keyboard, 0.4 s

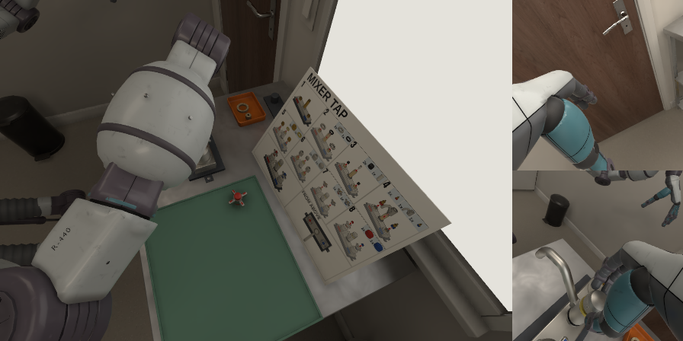R -181 471 481, 1 100 1, -65 0 76, 41, tips 21 27 153, 33 88 154, 9 89 155. L -434 415 996, 0 100 0, -91 0 -41, 119, tips 22 14 152, 30 -130 154, 6 -130 154. Base. Camera 618, 2 85 52, 100 -2 0

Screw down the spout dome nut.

R> s1 x1 thumb 0 1 0
